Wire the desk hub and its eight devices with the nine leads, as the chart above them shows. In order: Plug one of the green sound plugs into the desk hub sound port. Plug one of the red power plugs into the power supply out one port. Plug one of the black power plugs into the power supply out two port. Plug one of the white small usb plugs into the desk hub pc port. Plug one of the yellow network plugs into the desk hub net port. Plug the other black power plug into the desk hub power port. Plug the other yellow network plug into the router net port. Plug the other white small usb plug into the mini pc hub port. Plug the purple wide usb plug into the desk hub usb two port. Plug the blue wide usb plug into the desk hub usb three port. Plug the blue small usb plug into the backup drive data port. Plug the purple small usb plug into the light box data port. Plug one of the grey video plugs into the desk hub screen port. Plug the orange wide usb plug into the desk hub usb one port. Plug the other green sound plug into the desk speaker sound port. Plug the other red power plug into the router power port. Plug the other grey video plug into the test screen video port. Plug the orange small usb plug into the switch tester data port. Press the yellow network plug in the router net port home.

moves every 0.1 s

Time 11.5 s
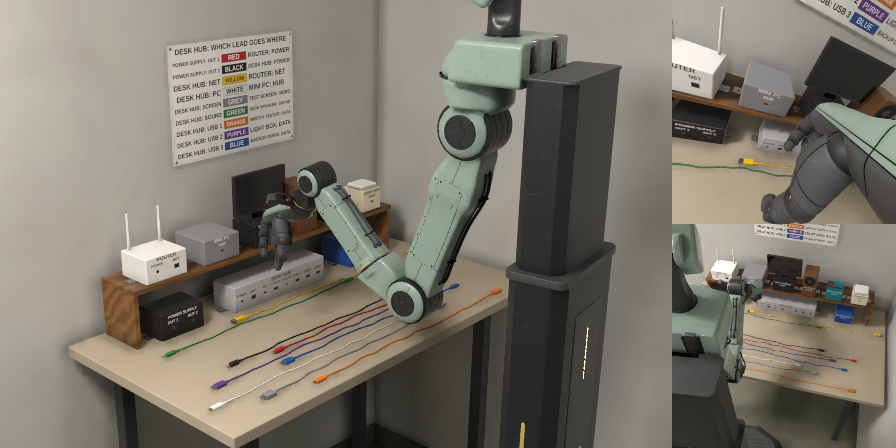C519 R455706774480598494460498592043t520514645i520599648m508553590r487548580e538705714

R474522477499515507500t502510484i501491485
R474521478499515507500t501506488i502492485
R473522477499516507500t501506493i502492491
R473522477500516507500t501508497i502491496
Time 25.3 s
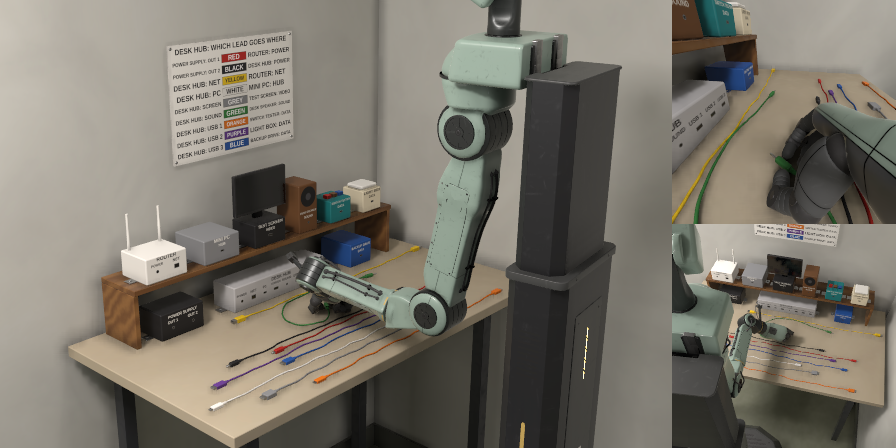C519 R489753808472583548581493559008t523536628i525575630m508553586r487549577e550708706

R500492500
R500484500t498499501
R500480500t500501500r500500501
R500482500t501502500
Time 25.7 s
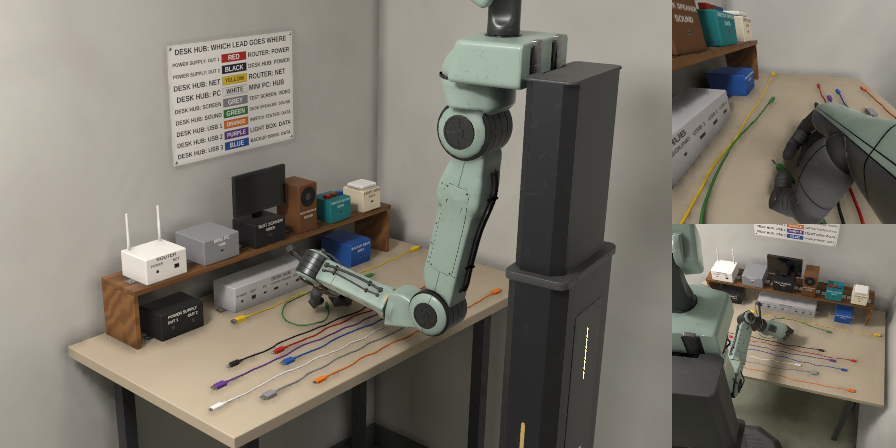C519 R489747808472583548581493559008t521536629i524574631m508552589r487549579e550708706

R500489501
hold
hold
hold
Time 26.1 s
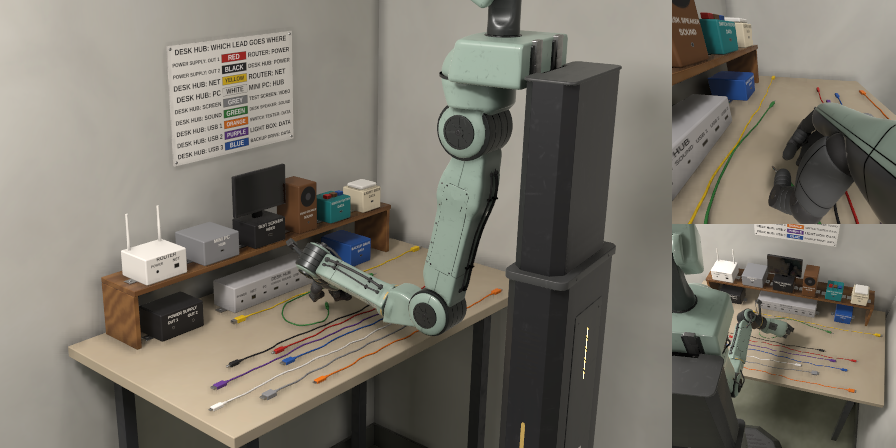C519 R489744808472583548581493559006t522538629i524574631m508552589r487549580e550708707

R507497492t500499500i500501500
R514496485
R516499483
R513503485
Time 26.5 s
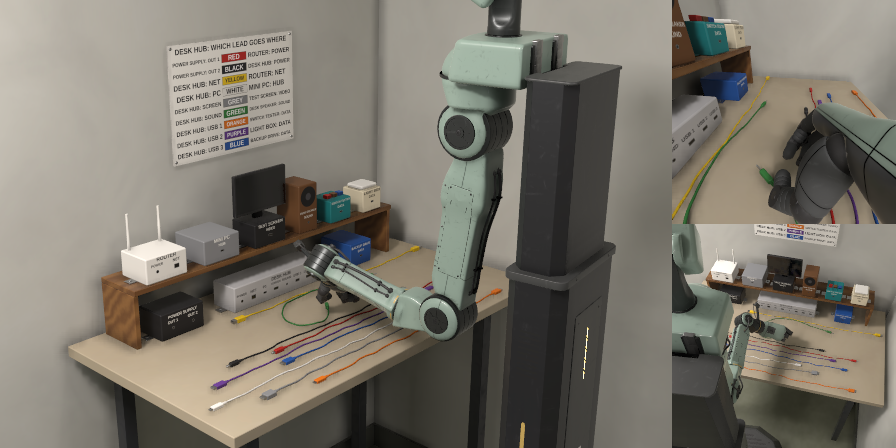C519 R494744802471583548580493559007t522537629i524575631m508552589r487549580e555709702

R507504491
hold
R500500501
hold
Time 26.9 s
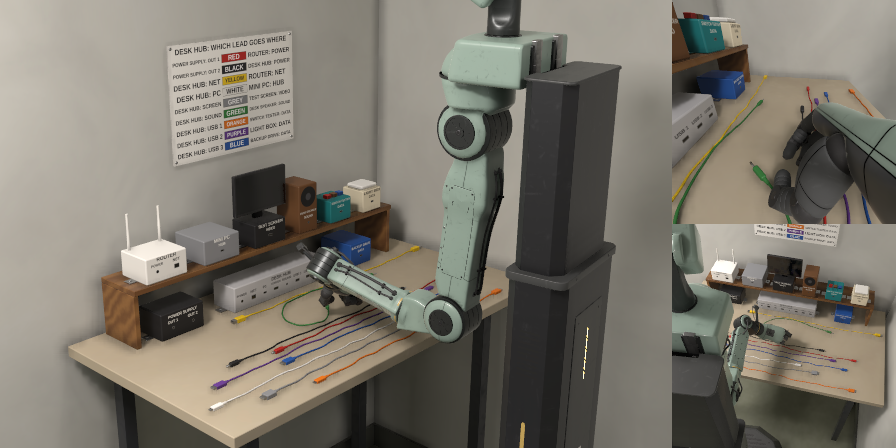C519 R495744801472583548580493559007t522537629i524575631m508552589r487549580e557710700

R500500500500501500500
R499499499500505500500
R497499498500509500500
R495499498500512500500
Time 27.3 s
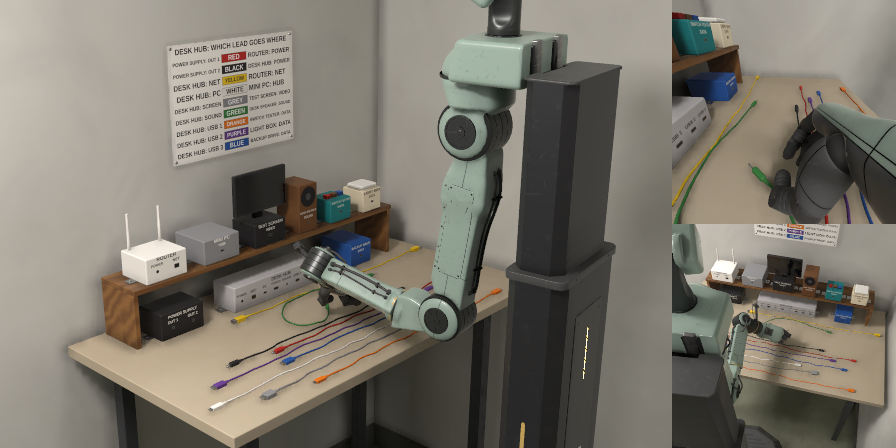C519 R495744801476583551586493551007t522537629i524575631m508552589r487549580e555709702

R495499498500515500500
R495499498500516500500
R494499498500516500500
R494500498499516500500
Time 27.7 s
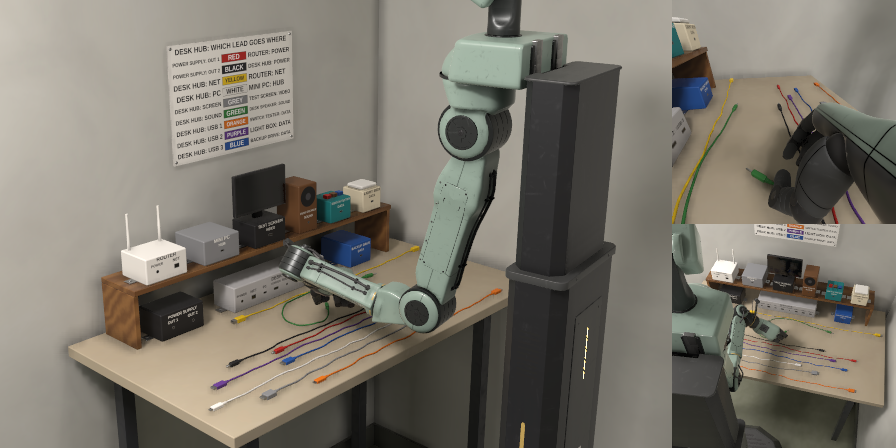C519 R493744800489582556596494529007t522537629i524575631m508552589r487549580e544707708

R495501498499516499500
R495501498499516499500
R495501498499516500500
R496501498500513500500
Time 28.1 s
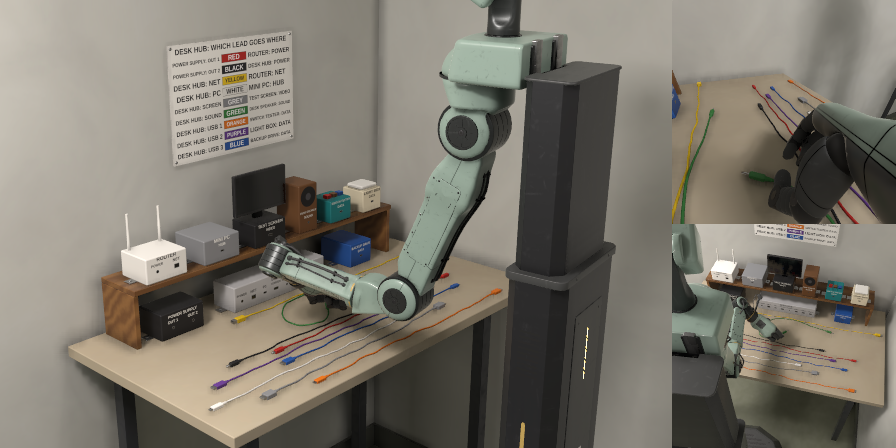C519 R492744799503582557600493505007t522537629i524575631m508552589r487549580e533703715

R497501498500509500500
R498500499499505500500
hold
hold
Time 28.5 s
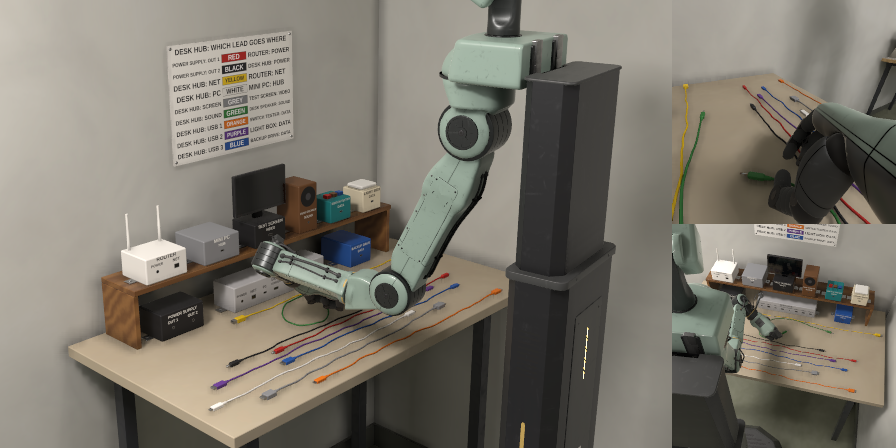C519 R491744798507583556600493498007t522537629i524575631m508552589r487549580e529701717

hold
R500506511
R498513522
R497516523
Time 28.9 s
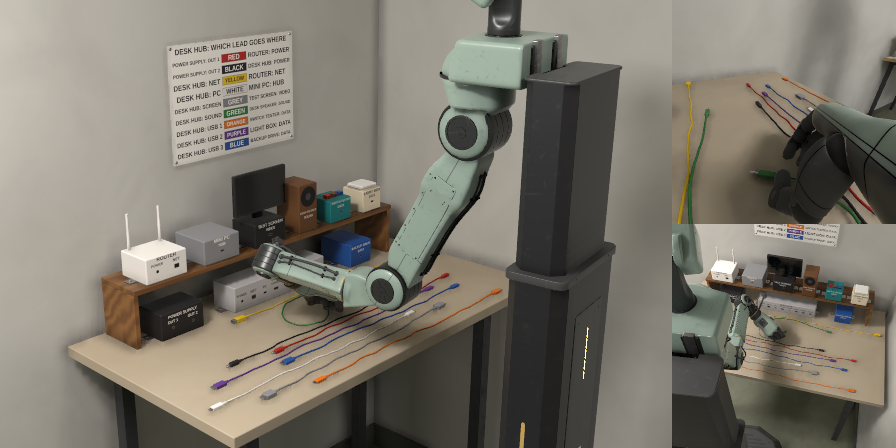C519 R490748805507583556600493498007t522537629i524575631m508552589r487549580e527700720

R498517518
R499515510500499501500
R500512503
R500507500
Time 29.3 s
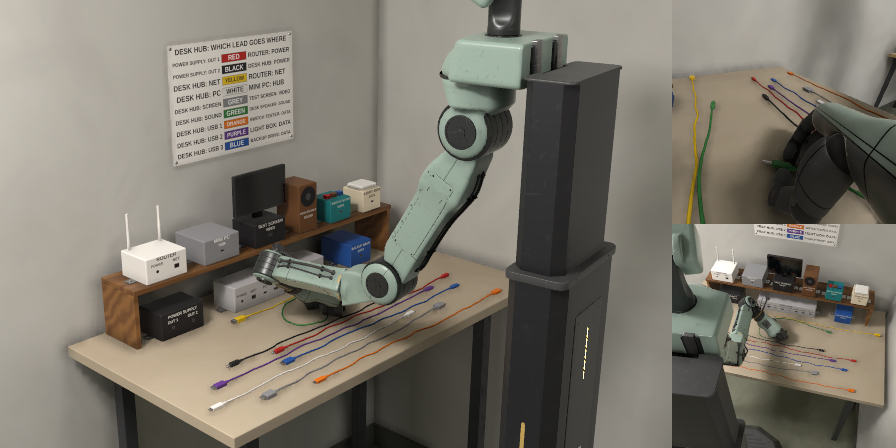C519 R490753808506583556600494499006t523538627i524575631m508552589r487549580e525698723

hold
hold
Rt499502502i500496500
Rt499503502i501495500
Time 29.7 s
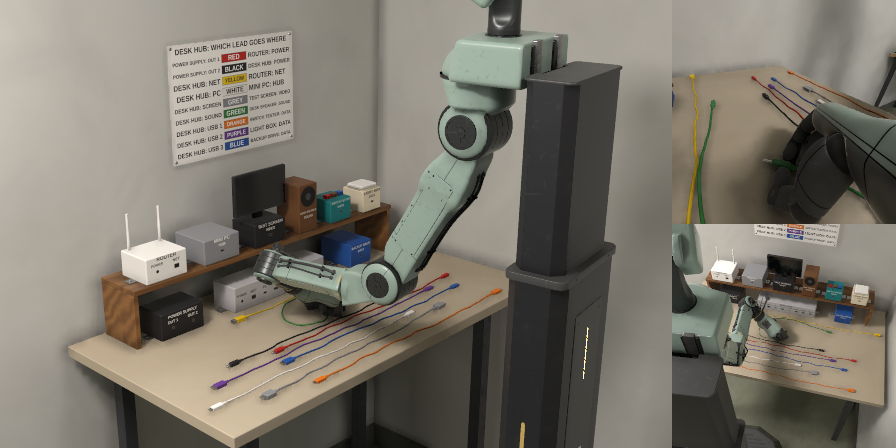C519 R490753808506583556600494499004t524539627i524573631m508552589r486549580e525698723

Ri501495500
Rt498502501i500495500
Rt498502501i500495500
Ri500495500
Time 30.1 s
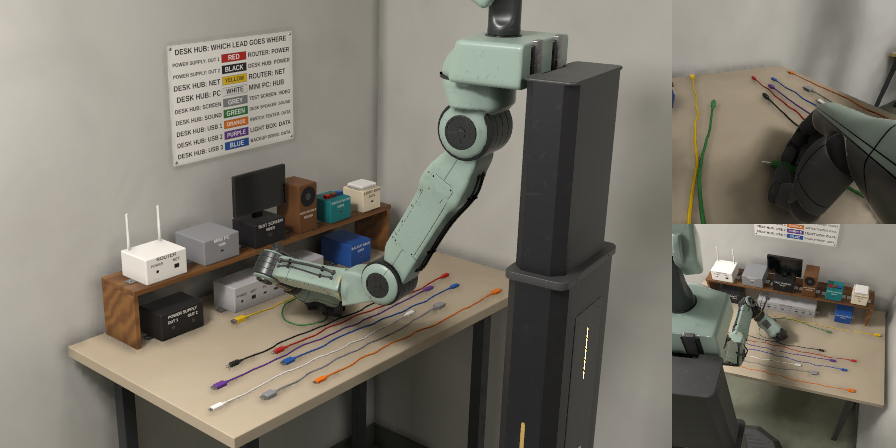C519 R490753808505583556600494499000t524541628i524568631m508552589r486549580e525698723

Rt499502499i501496498
Rt500512494i503487492m500500497r500500497
Rt501520489i505480486m500500496r500500496
Rt501523488i504479486
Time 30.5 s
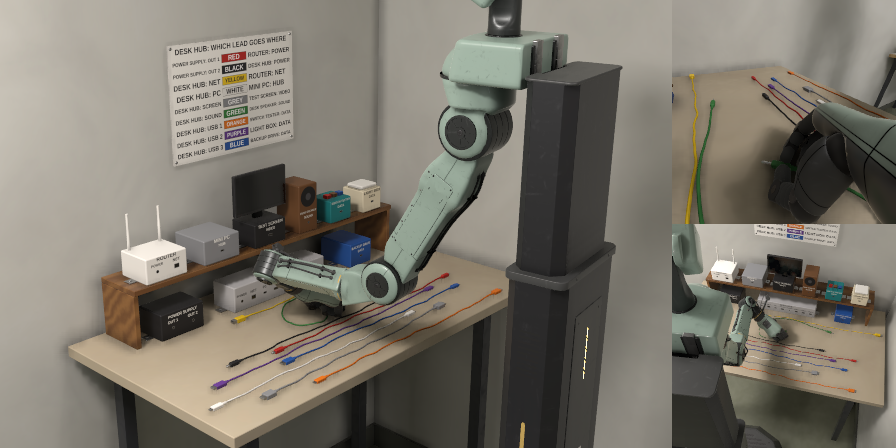C519 R490753808506583555600494499000t524542627i525566630m508552586r486549577e525698724

R501501500m500500496r500500497
R501494500m500500496r500500497
R500488500i505478485m500500496r500500497
R500484500t502520488i505479486m500500496r500501497
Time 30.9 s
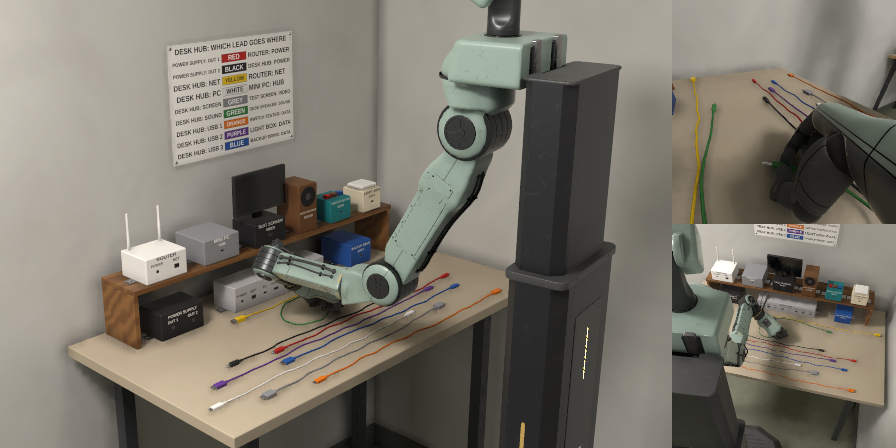C519 R490750808506583556600494499000t523543628i525567631m508552581r486549573e525699723

R501487500t502516491i504483489m500500496r500501497
R500494500t501512494i503487492m500500496r500501497
Rt500509495i502489493m500500497r500501497
Rm500501497r500501497
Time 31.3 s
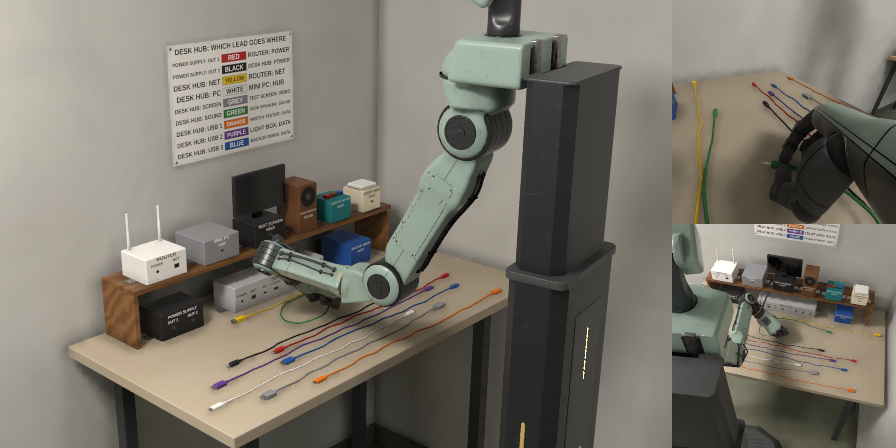C519 R490747808506583556600493499000t523543628i525566631m508553577r486551569e526699723

Rr500501497
R499499501500498500500
R496497504500493500500
R494495507499488500500
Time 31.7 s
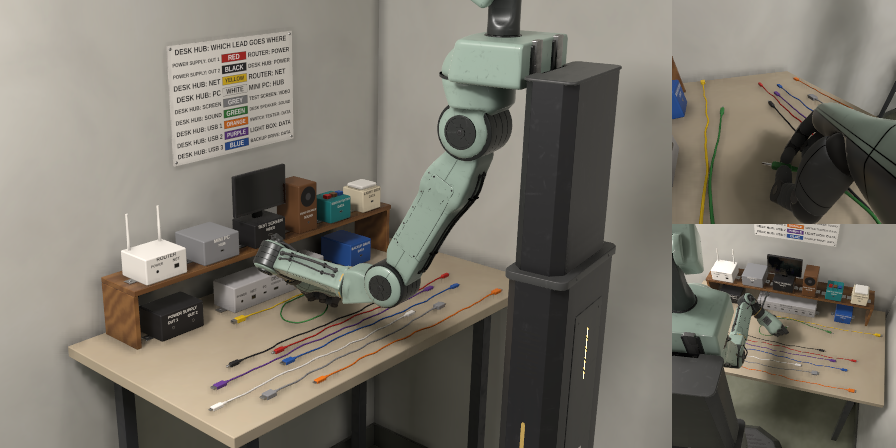C519 R489747809502583556600493506000t522542628i525566631m508553575r486551567e526699722

R492494509499485500500
R490493510499483501500
R490494510499482501500t502513494i503488493
R490494510499482501500t502515493i503486491
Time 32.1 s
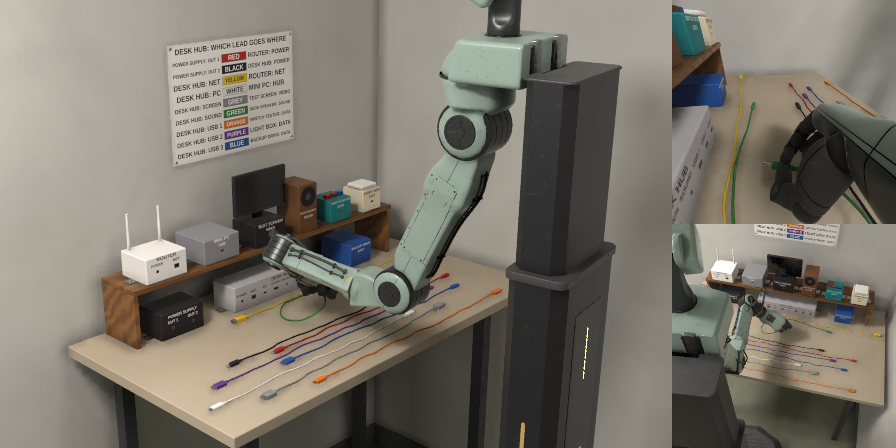C519 R484744814487584552595495532000t523543628i527566631m508554575r486551567e531702720

R490495510499482500500t502517491i503484489
R490496510500482500500t502519489i502481487
R489497511500482501500t503521488i503479486
R487500512499484501500t504522487i505478484
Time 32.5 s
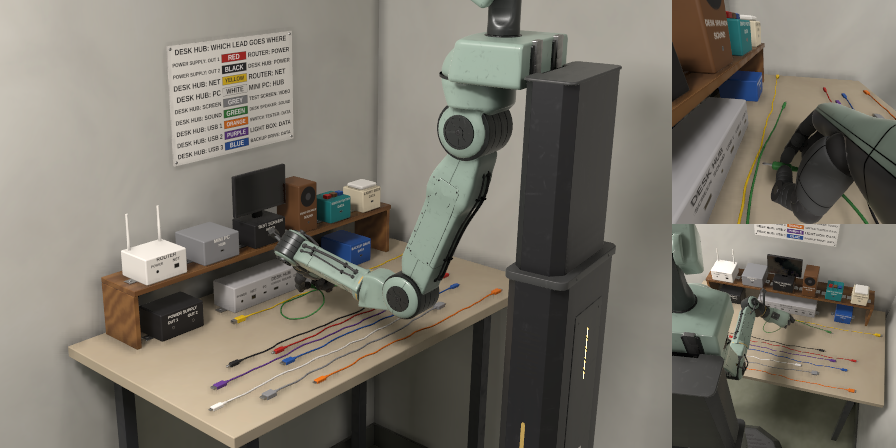C519 R478742818474585545582495556000t522543628i525567632m508554575r486551567e536704718

R485505515499487500500
R484511517500490500500
R484513515
R488510510
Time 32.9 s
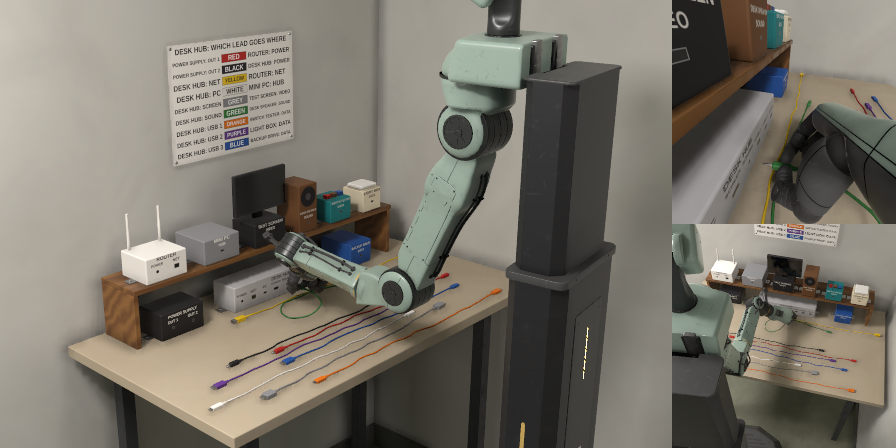C519 R471747825469586542575495566000t522543628i524567632m508554575r486551567e534702721

R494505504
Rt505521488i505479485m500501500
Rt504517491i504483489m500501499r500501499
Rt503513493i503487491m500501498
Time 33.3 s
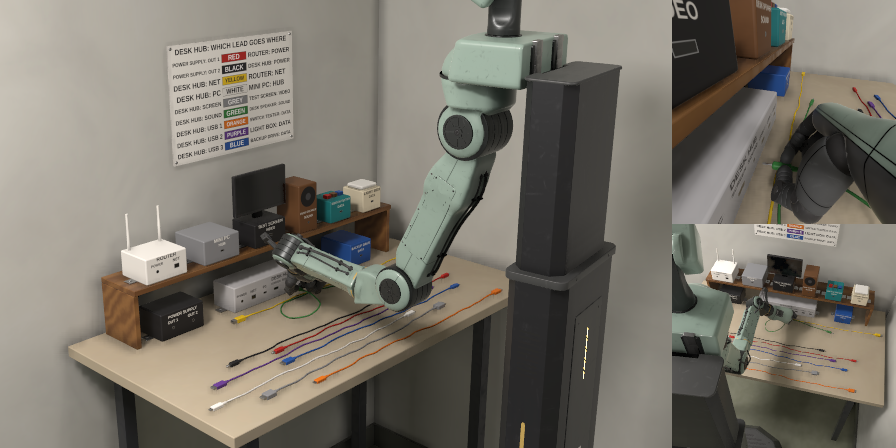C519 R470748825469585542575496565000t522543628i524567632m508554575r486552566e533701722

R499500502t503510495i502489493m500500499
R497499504501501501500
R496498504501502502500m500500501r500500501
R496498503
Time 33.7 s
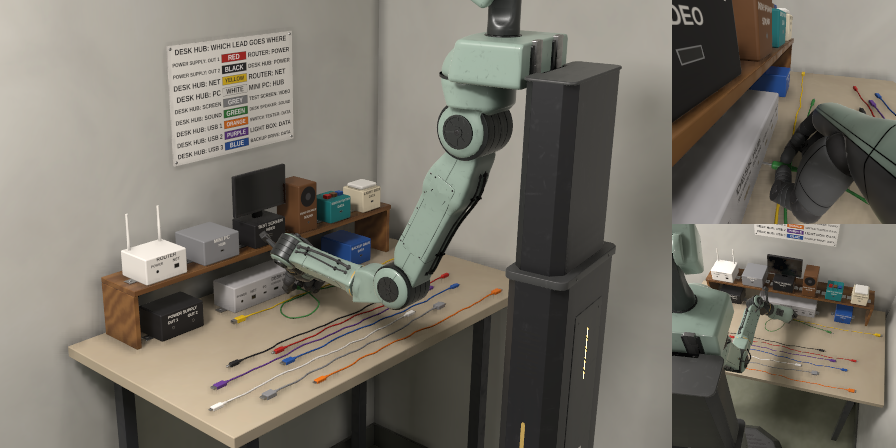C519 R469747827468584543577496564000t523543628i524567631m508554574r486552567e532701723

R497499503
R498500503
R498500502
R498500502
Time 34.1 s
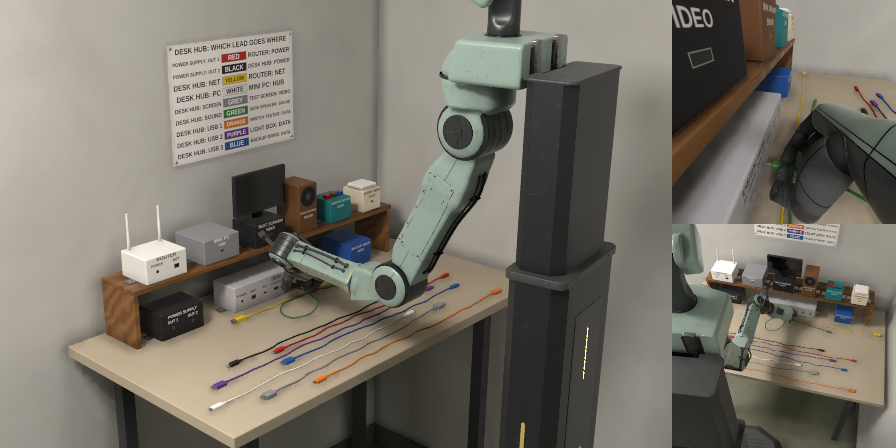C519 R468747828468584543577496564000t523543628i525567631m508555575r486552567e530700724

R497499502500501500500t502511494m500500501
R496499503t502513493i503487492
R495500503t503516492i504484490r500499500
Rt503517491i503482488
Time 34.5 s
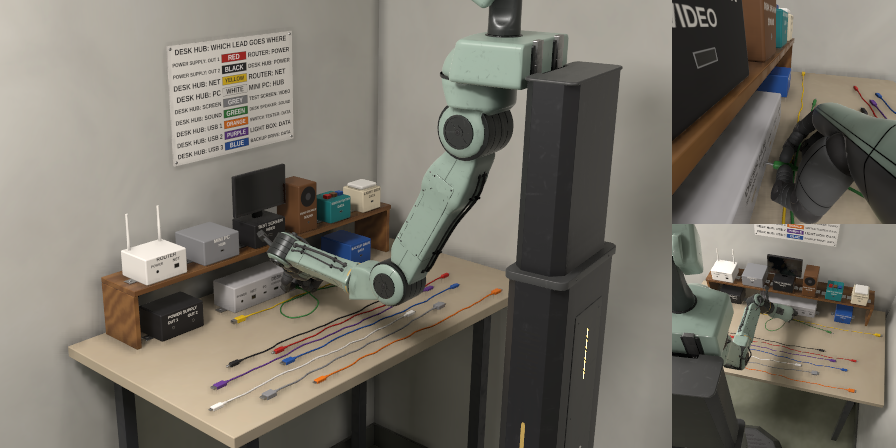C519 R468747828468584543577496563000t521543627i525567631m508555575r486552567e529699725

Rt504519490i503480486
Rt505521488i505478485
hold
R499499501i505478484
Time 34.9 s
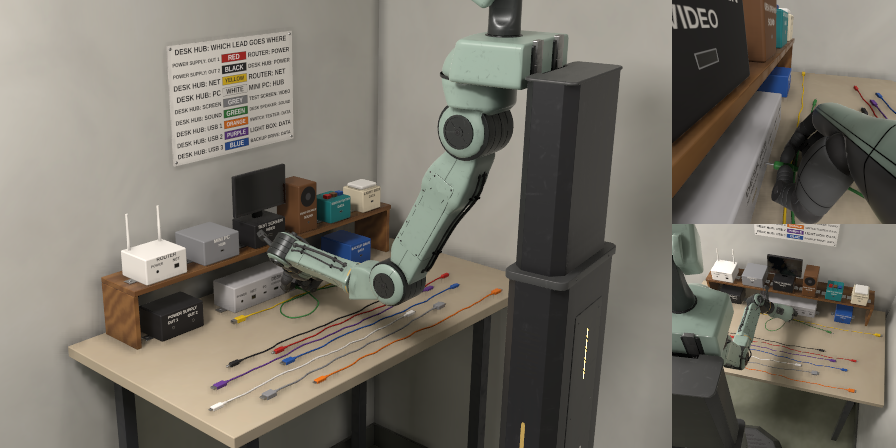C519 R468747828468584543577496563000t521543628i525567632m508555575r486552567e529699725

R501499498
R504500496500499500500
R507501494t505518490i504481487r500501500
R507500495t504514493i503485490m500500498r500501499
